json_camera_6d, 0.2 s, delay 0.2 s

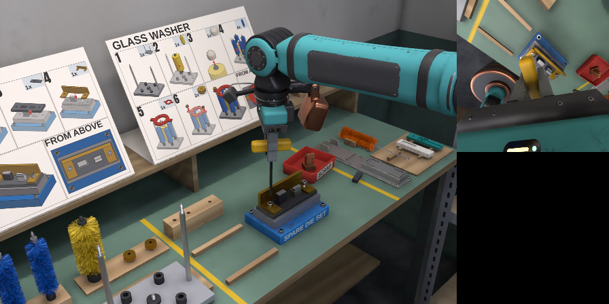R 92 1 1072, 4 87 50, -8 -49 87, 19. Camera 749, -4 -87 -50
{"arm": {"position": [0.092, 0.001, 1.072], "rotation": [-0.996, 0.073, -0.053, -0.082, -0.494, 0.866], "gripper": 0.019}}

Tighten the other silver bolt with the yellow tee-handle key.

{"arm": {"position": [0.112, -0.016, 1.083], "rotation": [-0.531, 0.440, -0.724, -0.847, -0.236, 0.477], "gripper": 0.000}}
